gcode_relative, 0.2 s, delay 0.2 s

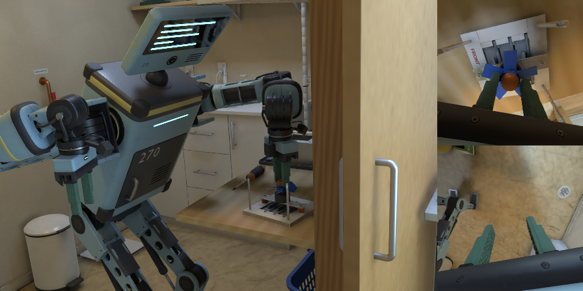R 290 -473 172, 0 0 -100, 39 -92 0, 50. L 535 26 95, -1 0 -100, 82 -58 -1, 33. Base. Camera 1098 -1105 542, -54 80 -26, 83 55 -7

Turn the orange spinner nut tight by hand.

T2 G91 G1 X-0.1 Y-0.4 Z0.1 A0.0 B0.1 C24.7 S33.3
